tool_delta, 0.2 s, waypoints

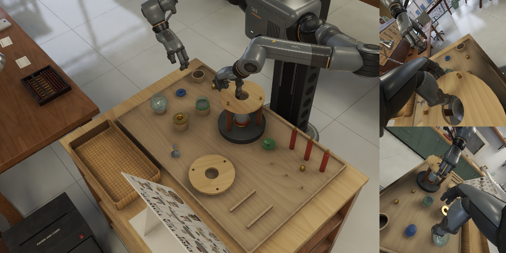R -134 945 1167, 0 100 0, 59 1 -81, 71, tips 16 3 123, 28 90 125, 6 90 124, -13 40 67. L 61 986 1027, 0 100 -2, 81 -1 -58, 51, tips 17 -12 124, 27 -79 125, 6 -79 125, -14 -43 57. Base. Camera 1173, -7 75 65, 100 9 0

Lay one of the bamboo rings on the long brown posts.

R500500500500500500498t501502500i500500500m500500500r500500500 L500500500500500500485t501480497i499510499m500510498r500500500 B500500500
